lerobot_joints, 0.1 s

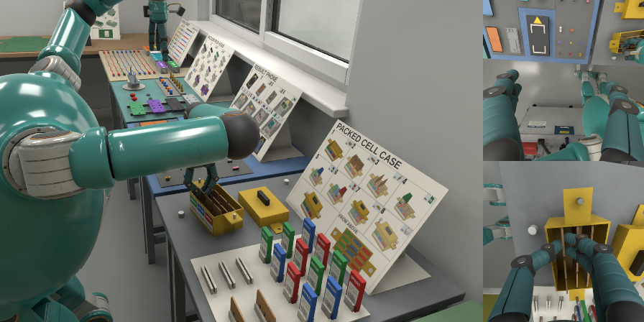R joints 111 30 -88 101 89 -76 86, 411 48 71, 5 0 -100, 99 15 5, 1, tips 0 -10 146, 12 8 147, -12 8 147. L joints 141 98 -83 104 -58 116 -48, 370 356 405, 0 -1 -100, 0 -100 1, 126, tips 0 75 145, 12 -74 147, -12 -74 147. Torso joints 433. Base. Camera 114 -907 696, 35 81 -46, 92 -38 5
{"right_j1.pos": 111.3, "right_j2.pos": 30.5, "right_j3.pos": -87.7, "right_j4.pos": 101.4, "right_j5.pos": 89.1, "right_j6.pos": -76.2, "right_j7.pos": 86.2, "right_grip.pos": 0, "right_thumb_x.pos": 0.0, "right_thumb_y.pos": -9.5, "right_thumb_z.pos": 145.6, "right_index_x.pos": 11.5, "right_index_y.pos": 7.9, "right_index_z.pos": 147.4, "right_middle_x.pos": -11.5, "right_middle_y.pos": 8.4, "right_middle_z.pos": 146.6, "left_j1.pos": 140.6, "left_j2.pos": 98.4, "left_j3.pos": -82.6, "left_j4.pos": 104.3, "left_j5.pos": -58.3, "left_j6.pos": 115.5, "left_j7.pos": -47.6, "left_grip.pos": 100, "left_thumb_x.pos": 0.0, "left_thumb_y.pos": 75.1, "left_thumb_z.pos": 145.4, "left_index_x.pos": 11.5, "left_index_y.pos": -74.0, "left_index_z.pos": 146.6, "left_middle_x.pos": -11.5, "left_middle_y.pos": -74.0, "left_middle_z.pos": 146.6, "t1.pos": 432.7, "forward.pos": 0.0, "left.pos": 0.0, "turn_left.pos": 0.0}

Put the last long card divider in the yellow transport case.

{"right_j1.pos": 111.8, "right_j2.pos": 30.8, "right_j3.pos": -87.2, "right_j4.pos": 101.5, "right_j5.pos": 89.8, "right_j6.pos": -76.8, "right_j7.pos": 86.1, "right_grip.pos": 6, "right_thumb_x.pos": 0.0, "right_thumb_y.pos": -15.0, "right_thumb_z.pos": 144.5, "right_index_x.pos": 11.5, "right_index_y.pos": 13.9, "right_index_z.pos": 146.4, "right_middle_x.pos": -11.5, "right_middle_y.pos": 13.9, "right_middle_z.pos": 145.6, "left_j1.pos": 140.6, "left_j2.pos": 98.4, "left_j3.pos": -82.6, "left_j4.pos": 104.3, "left_j5.pos": -58.3, "left_j6.pos": 115.5, "left_j7.pos": -47.6, "left_grip.pos": 100, "left_thumb_x.pos": 0.0, "left_thumb_y.pos": 75.1, "left_thumb_z.pos": 145.4, "left_index_x.pos": 11.5, "left_index_y.pos": -74.0, "left_index_z.pos": 146.6, "left_middle_x.pos": -11.5, "left_middle_y.pos": -74.0, "left_middle_z.pos": 146.6, "t1.pos": 432.7, "forward.pos": 0.0, "left.pos": 0.0, "turn_left.pos": 0.0}
